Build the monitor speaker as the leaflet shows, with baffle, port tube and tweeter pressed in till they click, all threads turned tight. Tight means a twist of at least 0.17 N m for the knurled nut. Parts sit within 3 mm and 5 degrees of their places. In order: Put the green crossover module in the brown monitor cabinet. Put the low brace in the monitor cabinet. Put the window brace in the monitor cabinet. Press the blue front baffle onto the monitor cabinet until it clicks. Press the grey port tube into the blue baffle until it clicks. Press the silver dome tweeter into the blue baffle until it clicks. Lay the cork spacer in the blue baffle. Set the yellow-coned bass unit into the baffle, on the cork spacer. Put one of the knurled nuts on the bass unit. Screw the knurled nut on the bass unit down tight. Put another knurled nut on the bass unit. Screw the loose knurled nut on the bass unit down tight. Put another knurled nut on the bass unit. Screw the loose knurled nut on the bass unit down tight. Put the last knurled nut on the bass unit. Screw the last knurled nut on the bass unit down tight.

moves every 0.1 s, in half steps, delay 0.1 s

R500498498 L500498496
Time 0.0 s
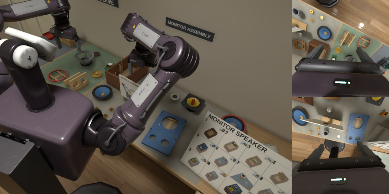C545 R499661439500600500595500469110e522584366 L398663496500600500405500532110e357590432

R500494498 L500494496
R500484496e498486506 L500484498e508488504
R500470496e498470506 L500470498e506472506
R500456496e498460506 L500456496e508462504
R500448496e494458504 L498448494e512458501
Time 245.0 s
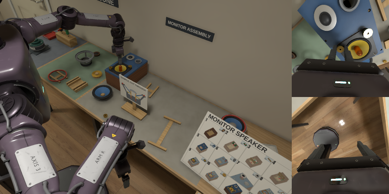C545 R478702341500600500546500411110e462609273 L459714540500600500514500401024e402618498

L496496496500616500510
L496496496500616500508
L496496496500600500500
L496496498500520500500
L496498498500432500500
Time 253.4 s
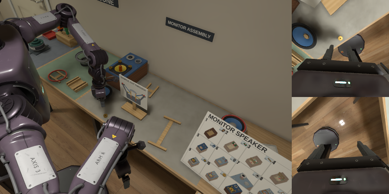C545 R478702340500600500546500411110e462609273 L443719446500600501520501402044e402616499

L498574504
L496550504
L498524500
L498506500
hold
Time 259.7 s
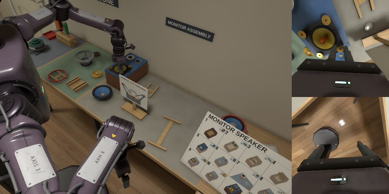C545 R478702340500600500546500411110e462609273 L463709508500600500538500407024e395609502

L498498498
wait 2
L498500500
L498506500
L498510498
L498510498
L496510498
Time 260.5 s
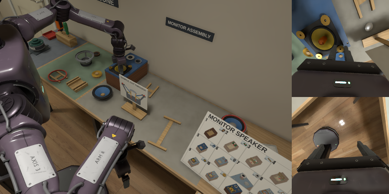C545 R478702340500600500546500411110e462609273 L463710508500600500538500407024e396610502

L496510498
L496514498
L498500500
hold
L498500500
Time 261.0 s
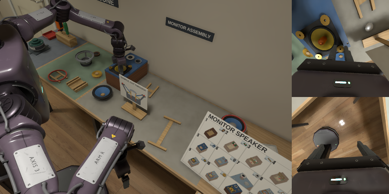C545 R478702340500600500546500411110e462609273 L464711508500600500538500407024e396610502

hold
hold
hold
L494498498
hold
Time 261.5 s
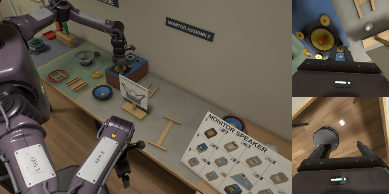C545 R478702340500600500546500411110e462609273 L464711508500600500538500407024e396610502

L494498500
L496502500
L496506500
L496510498
L496510498
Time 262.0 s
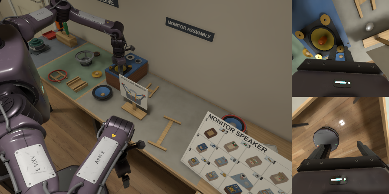C545 R478702340500600500546500411110e462609273 L463712508500600500538500407024e396610502

hold
hold
hold
L496502498500540502500
L496500498500582502500
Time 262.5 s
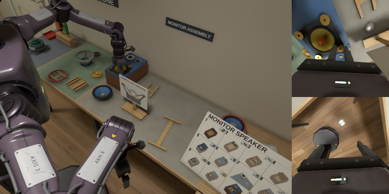C545 R478702340500600500546500411110e462609273 L463712508500600500534500406023e396611502

L496500498500596500500
L496500498500596500500
L496500498500596500500
L494500498500596500500
L494500498500594500500
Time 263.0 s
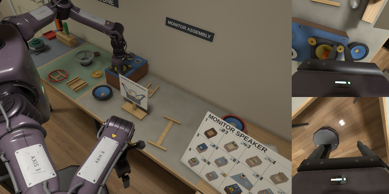C545 R478702340500600500546500411110e462609273 L463712508500600500447500415023e397607501

L494500498500594500510e512490493
L494500498500596500508
L494500498500580500500
L494500498500504500500
L494500498500426500500
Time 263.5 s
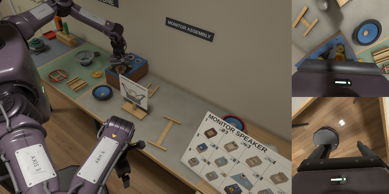C545 R478702340500600500546500411110e462609273 L463712508500600500403500476025e399603500

L498498500502390500500
L500498500502382500500
L500500500500382500500
L498500500500382500500
L498498500500384500500
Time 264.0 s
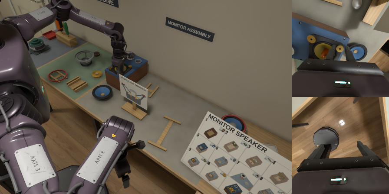C545 R478702340500600500546500411110e462609273 L463713508499600500473500404031e397609502

L498498500500384498500
L498498500502384498500
L498498500500384500500
L498500498500382500500e504514496
L498500500500382500500
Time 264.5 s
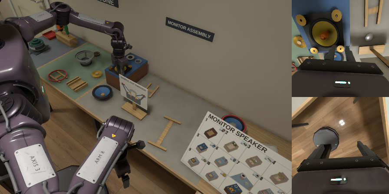C545 R478702340500600500546500411110e462609273 L463712508500600500575500433031e394615502

L500498498500384500500
L496500498500384500500
L496498500500384500500
L496498500500384500500
L498498498500382500500
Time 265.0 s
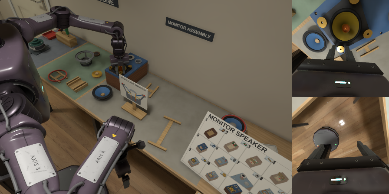C545 R478702340500600500546500411110e462608273 L463712508500600500593500538031e393620502

L498500498500382500500e506508498
L498500500502384500500e506500498
L498496500502384500500
L498498498500384500500e506500496
L496500498500382500500
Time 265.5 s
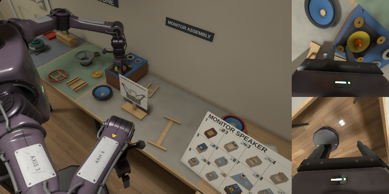C545 R478702340500600500546500411110e462608273 L463712508500600501506500600031e393623502

L498498500500382498500e506496500
L496500498500384498481
L498496500500384500500
L498500500500400500500e508508496
L498500500500482500500
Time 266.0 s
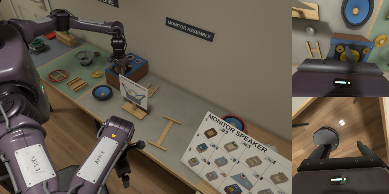C545 R478702340500600500546500411110e462609273 L463712508500600500414500551031e392624502

L498498498500570500500
L496498498500610500500
L496498498500618500500
L496498498500616500500
L496498498500616500500e514480499
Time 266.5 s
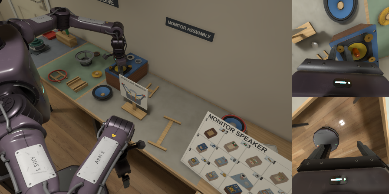C545 R478702341500600500546500411110e462609273 L463713508500600500469500595024e393621502

L496498498500618502500
L496498498500618502500
L496498498500618500500
L496498498500616500500
L496498500500616502500e516476493
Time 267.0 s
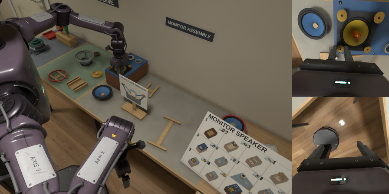C545 R478702341500600500546500411110e462609273 L463713508500600500572500569024e394616502

L496498500500618502500
L496498500500618500500
L496498500500616500500
L496498498500616502500
L496498498500618502500e522476491
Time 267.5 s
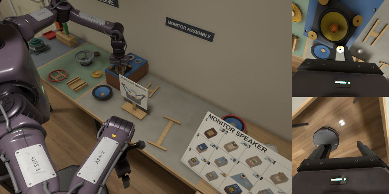C545 R478702340500600500546500411110e462609273 L463713508500600500594500466024e396611502

L496498498500618500500
L496498500500616500500
L496498500502616500500e514492491
L496498500502618500500e508500496
L496498498500618500500e506502498
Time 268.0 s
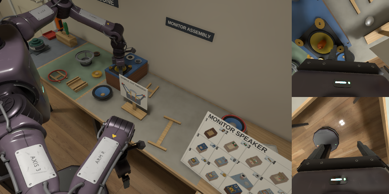C545 R478702340500600500546500411110e462609273 L463713508500600500510500400024e398605501

L496498498500616500500e508504496
L496498498500616500500e506504498
L496498498500618500510
L496498498500618500508
L496498498500608500500
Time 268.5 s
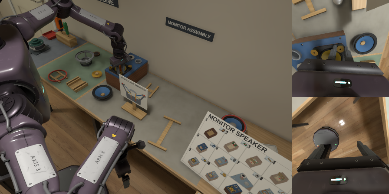C545 R478702340500600500546500411110e462609273 L463713508500600500415500448024e399605501

L496498500500568500500
hold
L498498500
hold
hold
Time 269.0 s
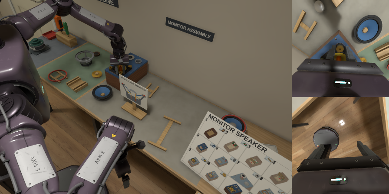C545 R478702340500600500546500411110e462609273 L463713508500600500401500487032e400601500

L498498498502500500500
hold
L498498498500500500500
hold
L498500500500492500500
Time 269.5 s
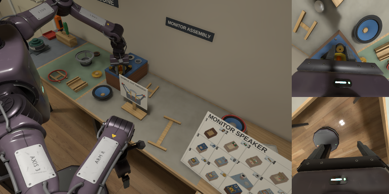C545 R478702340500600500546500411110e462609273 L463712508500600500401500486032e400601500

L498500500500452500500
L498498498500408500500
L498498500500388500500
L498500500500386498500
L498500500500386498500
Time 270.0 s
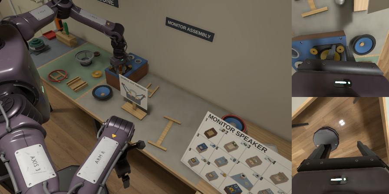C545 R478702340500600500546500411110e462609273 L463713508500600500433500426032e399605501

L498498500500386500500
L498498500500386500500
L500498498500386500500
L498500500500384500500
L496500500500384500500
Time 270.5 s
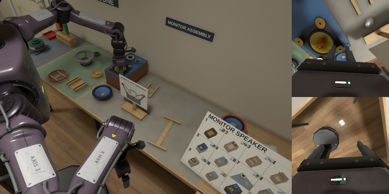C545 R478702340500600500546500411110e462609273 L463713508500600500535500406032e396612502

L496498500500386500500e500514498
L498498500500386500500
L498498500500386500500
L498500500500386500500
L498498500500386500500
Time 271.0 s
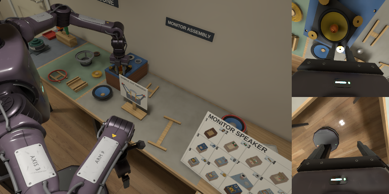C545 R478702340500600500546500411110e462608273 L463713508500600500599500488032e394617502

L496498498500386500500
L496498498500386500500
L498500498500386500500e506514496
L498500500500386502500e510502496
L498498498500386500500
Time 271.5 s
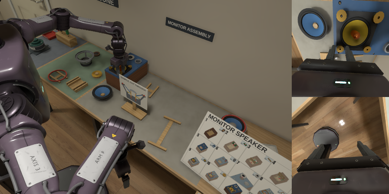C545 R478702341500600500546500411110e462609273 L463713508500600500556500583032e393622502

L498498498500384500500e506502498
L496498500500384500500e508496498
L498498500500386500500
L498498498500386500481e508502496
L498500498500386500500
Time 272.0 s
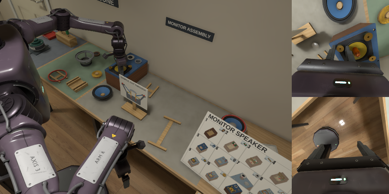C545 R478702340500600500546500411110e462609273 L463713508500600500451500587032e393623502

L500498500500402500500e506506496
L496500498500484500500
L498498498500572500500
L498498500500610500500
L498498500500616498500e510478502
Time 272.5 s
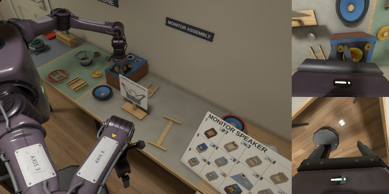C545 R478702341500600500546500411110e462609273 L463713508499600500440500580022e393622502

L498498500500616498500
L498498500500618500500
L498498500500618500500
L498498500500616500500
L498498500500616500500
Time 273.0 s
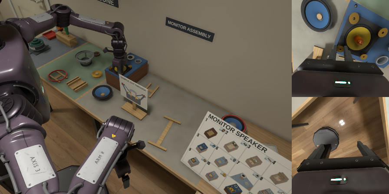C545 R478702340500600500546500411110e462609273 L463713508500600500546500589022e394618502

L498498500500618500500e514476495
L498498500500618500500
L498498500500616500500
L498498502500616500500
L498498502500616500500
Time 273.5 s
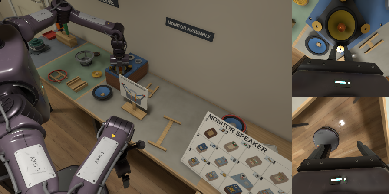C545 R478702340500600500546500411110e462609273 L463713508500600500600500498022e396612502

L498498502500618498500e514472493
L498498502500618498500
L498498500500616500500
L500498500500616500500e510494498
L500498500500618498500e502504500
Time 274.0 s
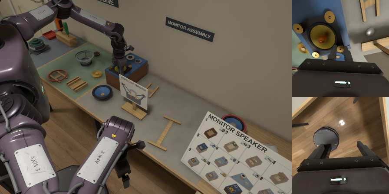C545 R478702340500600500546500411110e462609273 L463713508499600500542500409022e399605501

L500498500500618498500
L500498500500616500500e506500500
L500498500500616500500e502508502
L500498500500616500500e502506502
L500498500500618500510
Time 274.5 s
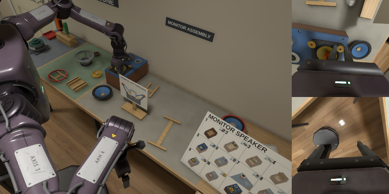C545 R478702340500600500546500411110e462609273 L463713508500600500437500423022e399606501

L498498500498618500500
L498498500500600500500
L498498500500518500500
L498498498500430500500
L496500500500390500500
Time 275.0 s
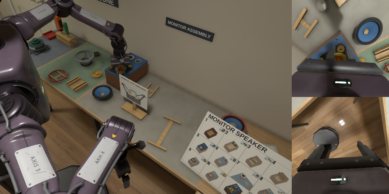C545 R478702340500600500546500411110e462609273 L463713508500600500404500472032e400603500

L496500500500382500500
L496500500500382500500
L496498498500384500500
L496498498500384500500
L498498498500382500500
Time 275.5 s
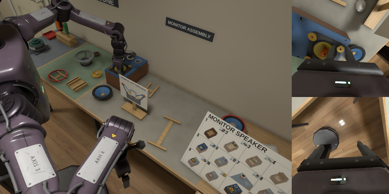C545 R478702340500600500546500411110e462609273 L463713508500600500483500401032e397610502

L498500500500382500500
L498500500502384500500
L498498500502384500500
L498498498500382500500
L496500498500384500500
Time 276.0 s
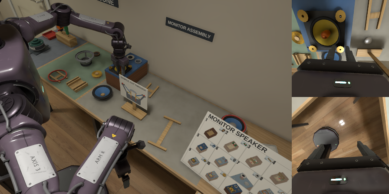C545 R478702340500600500546500411110e462609273 L463713508500600500581500442032e395616502

L496500500500384500500e502514498
L498498500500384500500
L500496498500384500500
L498498498500382500500
L496500500502382500500
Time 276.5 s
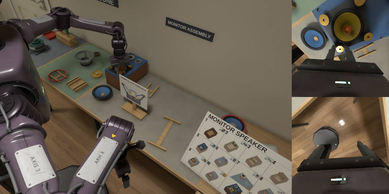C545 R478702340500600500546500411110e462609273 L463713508500600500588500548032e394621502

L496500500502384500500e506504496
L498500498500382500500
L500498498500382500500e508498496
L496500498500384500500e506494500
L498496500500384498500e506496500
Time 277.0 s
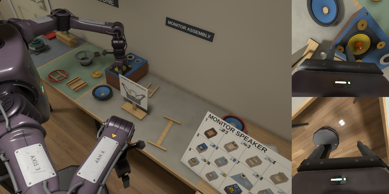C545 R478702341500600500546500411110e462608273 L463713508499600500495500600032e393623502

L498498500500384500481
L498498498500382500500e506508496
L496500498500390500500
L498498500500434500500
L498498500500478500500
